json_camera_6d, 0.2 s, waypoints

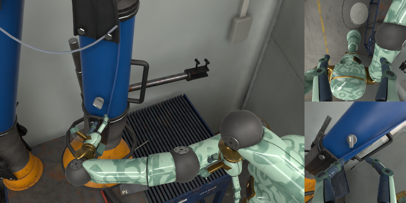R -149 55 843, 17 -67 72, 69 -44 -57, 35, tips 0 -24 96, 0 23 97. L 146 160 608, 1 66 75, -41 -68 60, 83, tips 0 50 96, 0 -49 97. Camera 2270, -1 -66 -75
{"right": {"position": [-0.149, 0.055, 0.843], "rotation": [-0.707, -0.590, -0.390, 0.688, -0.444, -0.575], "gripper": 0.035, "thumb": [0.000, -0.024, 0.096], "index": [0.000, 0.023, 0.097]}, "left": {"position": [0.146, 0.160, 0.608], "rotation": [-0.911, 0.316, -0.265, -0.412, -0.684, 0.602], "gripper": 0.083, "thumb": [0.000, 0.050, 0.096], "index": [0.000, -0.049, 0.097]}}

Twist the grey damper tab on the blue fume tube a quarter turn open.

{"right": {"position": [-0.153, 0.056, 0.847], "rotation": [-0.732, -0.554, -0.396, 0.665, -0.455, -0.592], "gripper": 0.036, "thumb": [0.000, -0.024, 0.096], "index": [0.000, 0.023, 0.097]}, "left": {"position": [0.146, 0.160, 0.609], "rotation": [-0.911, 0.315, -0.266, -0.412, -0.684, 0.602], "gripper": 0.083, "thumb": [0.000, 0.050, 0.096], "index": [0.000, -0.049, 0.097]}}
